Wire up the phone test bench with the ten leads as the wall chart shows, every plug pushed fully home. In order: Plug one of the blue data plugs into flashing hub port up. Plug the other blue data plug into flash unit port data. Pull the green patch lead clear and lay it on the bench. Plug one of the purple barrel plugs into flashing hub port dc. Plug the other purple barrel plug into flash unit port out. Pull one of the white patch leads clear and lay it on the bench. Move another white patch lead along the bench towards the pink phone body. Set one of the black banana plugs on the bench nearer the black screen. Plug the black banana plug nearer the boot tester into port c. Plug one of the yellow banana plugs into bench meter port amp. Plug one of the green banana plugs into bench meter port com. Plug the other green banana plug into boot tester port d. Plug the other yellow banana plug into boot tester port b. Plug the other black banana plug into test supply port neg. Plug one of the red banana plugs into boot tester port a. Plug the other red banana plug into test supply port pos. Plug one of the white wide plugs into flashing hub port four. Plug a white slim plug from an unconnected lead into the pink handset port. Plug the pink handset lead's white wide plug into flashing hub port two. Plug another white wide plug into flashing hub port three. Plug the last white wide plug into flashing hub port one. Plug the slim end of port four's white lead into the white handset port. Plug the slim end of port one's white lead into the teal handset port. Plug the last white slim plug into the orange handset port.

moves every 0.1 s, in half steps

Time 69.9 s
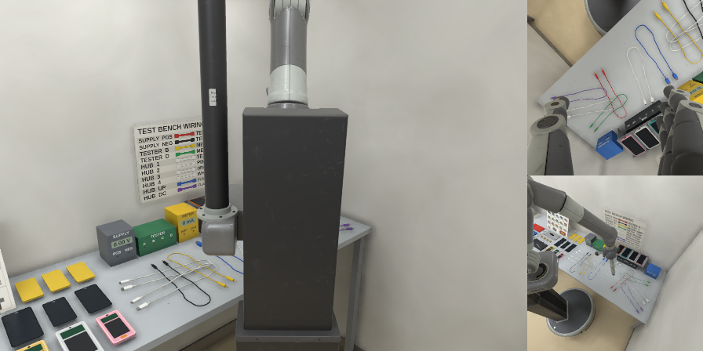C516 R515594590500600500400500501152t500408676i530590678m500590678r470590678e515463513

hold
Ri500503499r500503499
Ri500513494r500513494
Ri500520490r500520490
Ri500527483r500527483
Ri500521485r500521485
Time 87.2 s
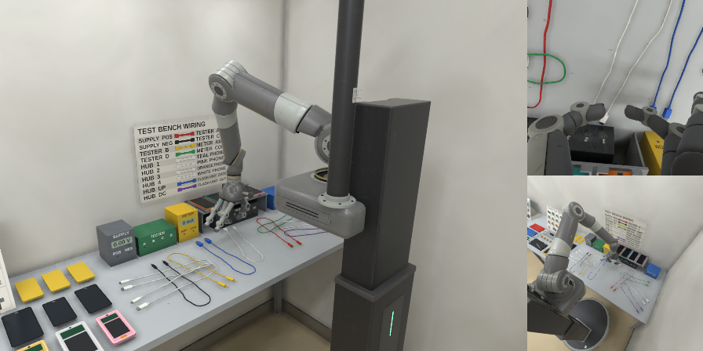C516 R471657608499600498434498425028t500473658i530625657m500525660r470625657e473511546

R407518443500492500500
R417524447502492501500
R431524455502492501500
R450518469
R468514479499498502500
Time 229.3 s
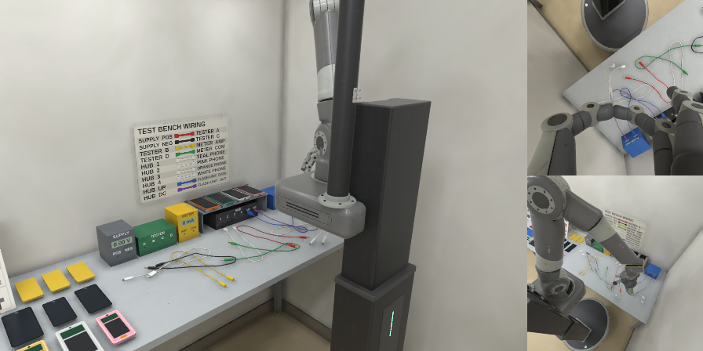C516 R568600606493600499400493494000t500487659i530594676m500505659r470595676e546460543

R540536535502504501500
R540540535500504500500
R539542535501504498500
R535544534502504499500
R533544531502504501500
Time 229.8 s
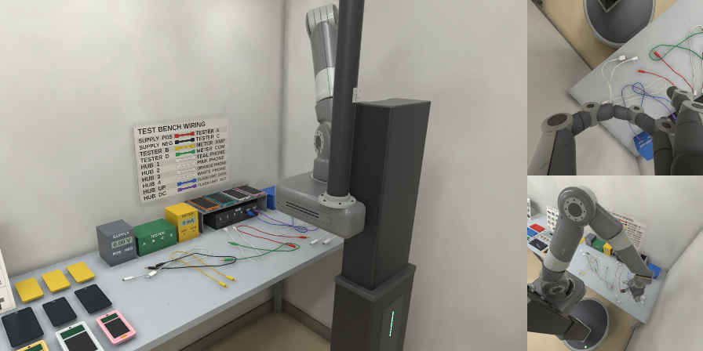C516 R578612616493600499400493498000t500487659i530594676m500505659r470595676e547469561

R533546531502504501500
R533548531502504501500
R532550529501504498500e525538548
R530550526501504498500e526540544
R528552526502504501500
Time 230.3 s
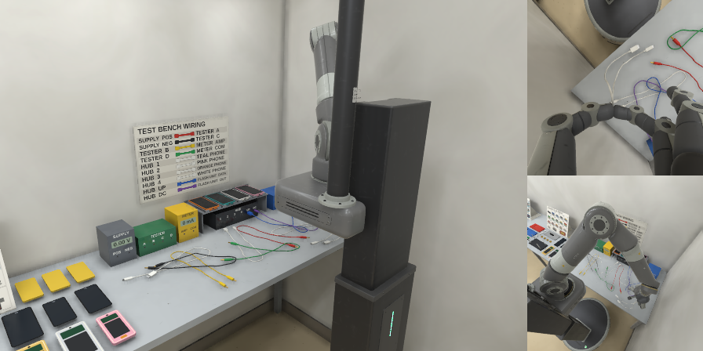C516 R588625624493600499400493502000t500487659i530594676m500505659r470595676e553480576

R526554525502504501500
R525556525502504499500
R521558522502506499500
R518558517500504500500
R519560515500504500500
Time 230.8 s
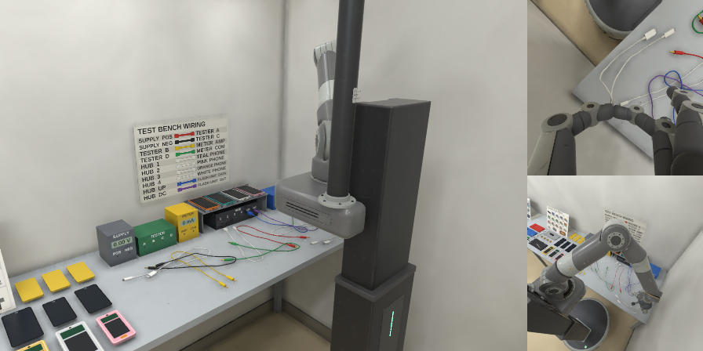C516 R594640630493600500400493506000t500487659i530594676m500505659r470595676e558494587

R516562517502504501500
R513562514502504501500e528546526
R512562511502504499500e525548525
R512564511502504499500e521550524
R510562511500504500500e519550522
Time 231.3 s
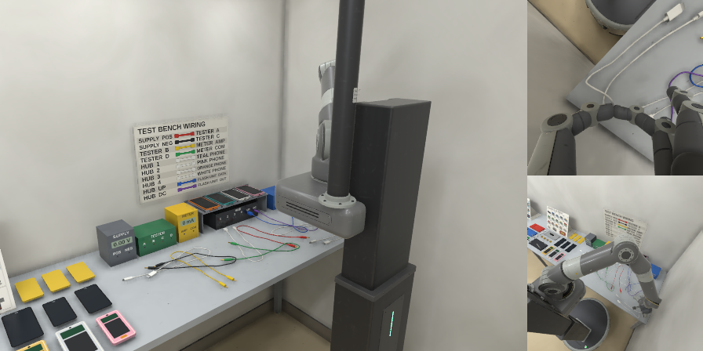C516 R598660634493600500401493510000t500487659i530594676m500506659r470595676e564508595

R508552508
R505540505
R501520502t500506497i500508496m500491495r500508496
Rt500489506i500520489m500515508r500517491
R501500498t500471510i500522487m500535512r500522487
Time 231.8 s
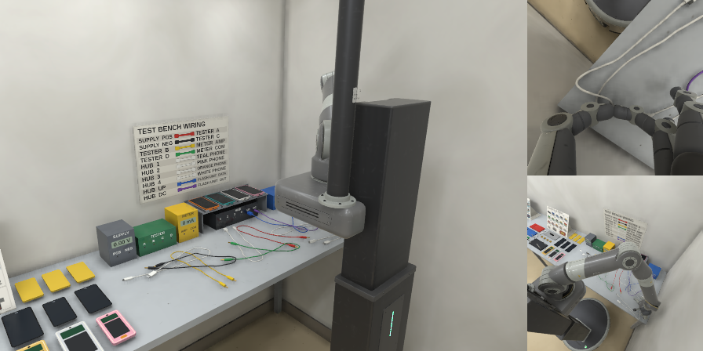C516 R599668636493600500401493511000t500486660i530603672m500507661r470603673e567516598

Rt500471509i500519487m500536511r500522485
R500500500t500478505i500513490
Rt500489502
hold
Rr500501499
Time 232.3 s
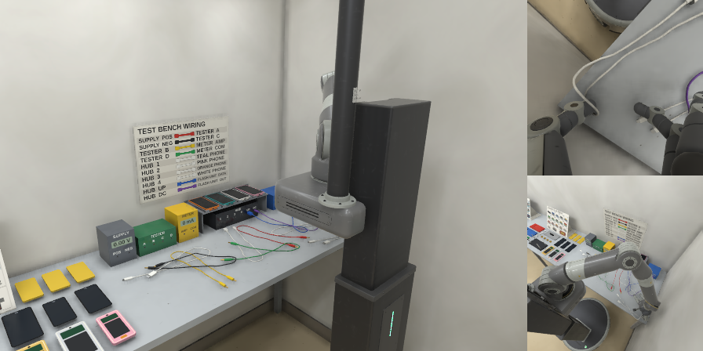C516 R599668636493600500401493511063t500456671i530625657m500542672r470624658e567516598

hold
R500498500
R500492500
R500482500
R500474500
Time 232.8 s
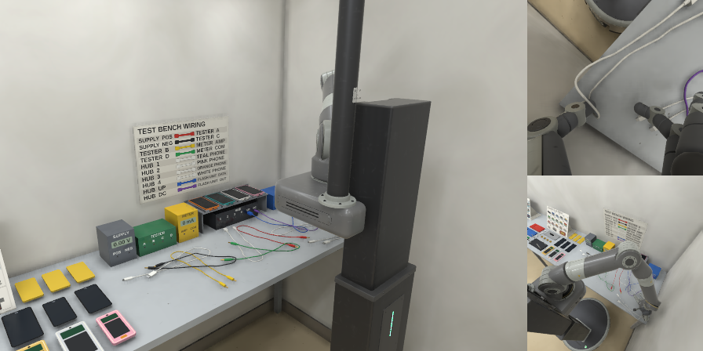C516 R599667636493600500401493511063t500456670i530625657m500542672r470624657e566515597

R500468500
R500470500
R500478500
R500488500
hold
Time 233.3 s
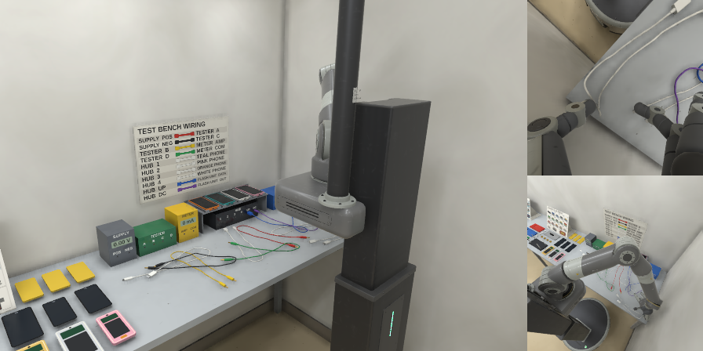C516 R599660636493600501401493511063t500456670i530625657m500542672r470624657e565510596

hold
hold
R498484499t500502498m500496494
R492466498t500509491m500488488
R476454490500496500500t500512489m500488490
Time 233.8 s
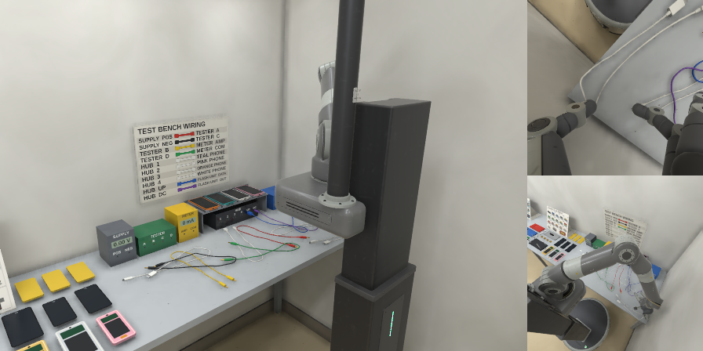C516 R599658636493600501401493511058t500457669i530625657m500539668r470624657e563507594

R453452482500492500500t500509491m500490495e472448474
R424466474500488500500t500505495m500493499e459450473
R402482464500484500500t500502498m500495499e448460476
R393494460498484499500t500502500e443468479
R390500461498482499500t500497503e447474480
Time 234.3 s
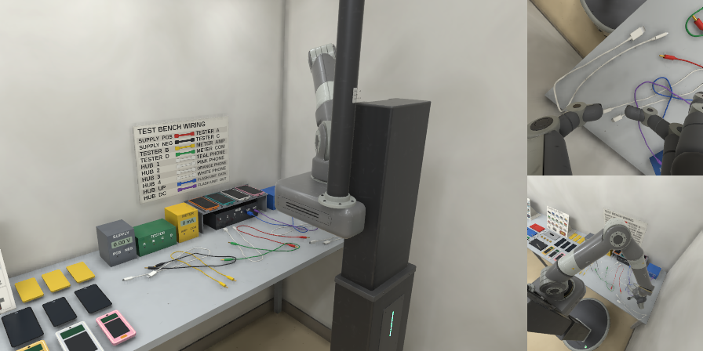C516 R577649627493600500400493499032t500469657i530625657m500525660r470624657e551494588

R392502462500482500500t500504501
R393502460500482500500
R391504459500482500500
R391506459499482502500
R393510460498482501500e451494483
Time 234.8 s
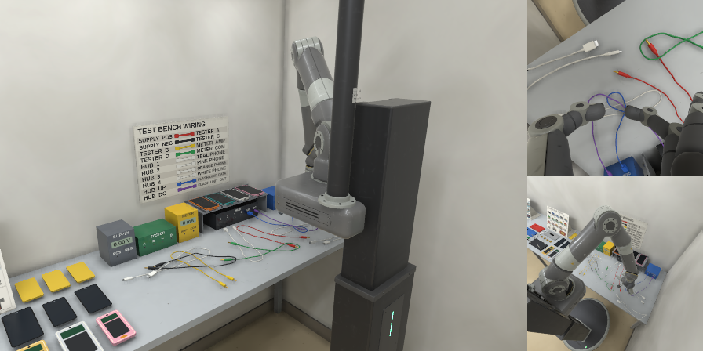C516 R546650616493600499402493481029t500473658i530625657m500525660r470624657e536490582

R393512460498482499500e446498484
R390512461500482500500
R391512459499482502500
R391512459499480502500
R393512460500480500500
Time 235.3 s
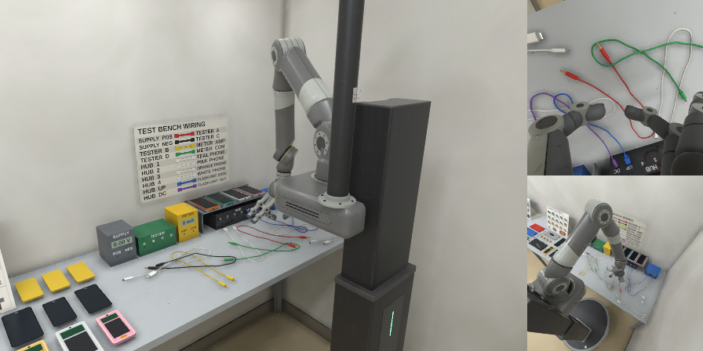C516 R516653605494600497407493463028t500473658i530625657m500525660r470624657e518490576

R392512462500482500500
R392512462500482500500e436512467
R393512460499482502500e437514463
R393512460499482502500e432518458
R393514460500482500500e432520453
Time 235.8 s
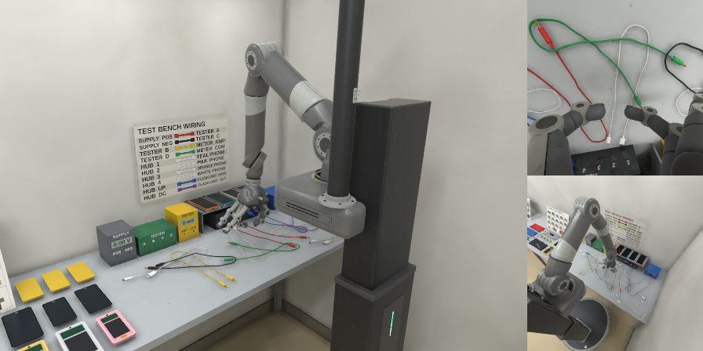C516 R486657594495600496415493448028t500473658i530625657m500525660r470624657e498494565

R392516462500482500500
R392518462499482502500
R395520460501482502500
R404518465502484501500
R419516469500488500500e460528463
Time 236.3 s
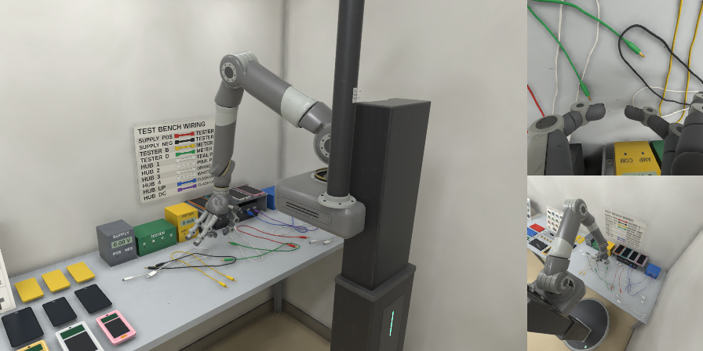C516 R459661584495600495424493435028t500473658i530625657m500525660r470624657e480503550

R440512478499492502500
R460508488
R483504494
R495500497
hold
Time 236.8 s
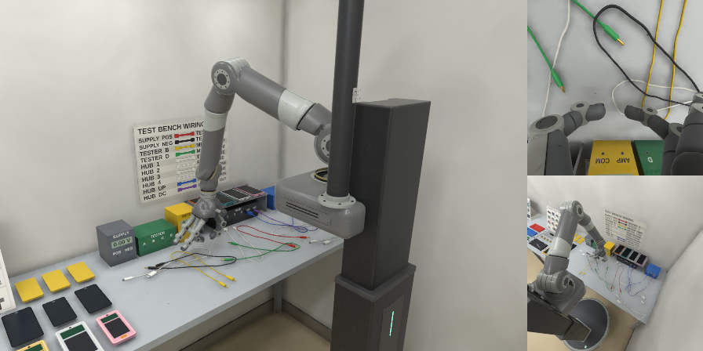C516 R446664580495600495428493431028t500473658i530625657m500525660r470624657e475507546

hold
R502510501t500503500m500496500
R504524499500498500500t500504500m500495500
R504538499m500495500
R504544499t500504499m500495500
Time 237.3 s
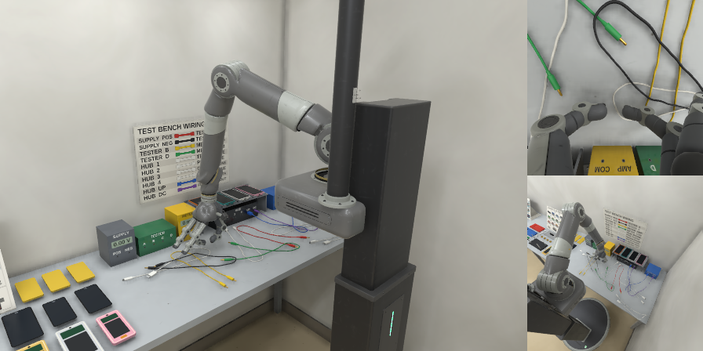C516 R447667580495600495428493431022t500475658i530625657m500521660r470624657e474510548

R502540499
R502530499t500503500
R502514501t500499500
Rt500501499i500498502m500495498r500497502
Rt500503498i500493506m500492496r500493506
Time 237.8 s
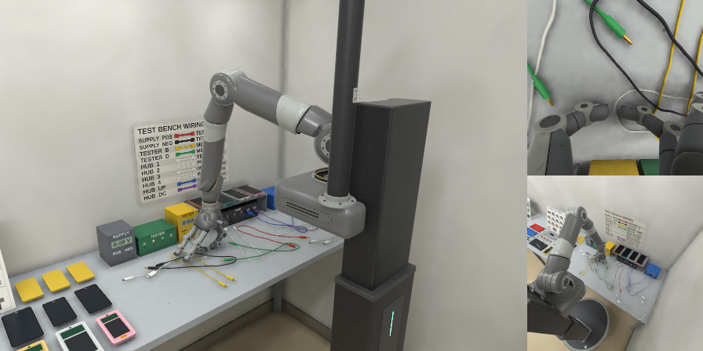C516 R448675580495600495428493431014t500479657i530624657m500516659r470623658e473515550

R500502500t500506498i500491508m500489495r500492506
Rt500506498i500491507r500492506
Rt500505499i500491506m500494498r500492506
Rt500505499i500493505m500496499r500492505
Rt500500503i500513489m500503505r500510492
